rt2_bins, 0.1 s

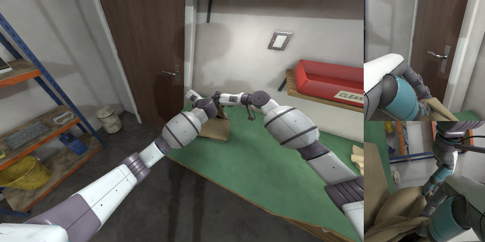R 855 -170 983, 75 22 -63, -9 97 23, 0, tips 24 49 153, 30 69 156, 5 66 154. L 882 -11 981, 74 -12 -67, -41 -86 -30, 0, tips 19 -49 152, 31 -65 155, 3 -64 155. Base. Head 6 46. Camera 183 8 1469, 70 7 -72, 10 -100 0

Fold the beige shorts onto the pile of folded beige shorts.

0 126 129 126 128 130 128 255 128 128 128 128 128 128 128 128 128 125 128 126 130 130 128 255 128 128 128 128 128 128 128 128 128 128 128 128 128 128
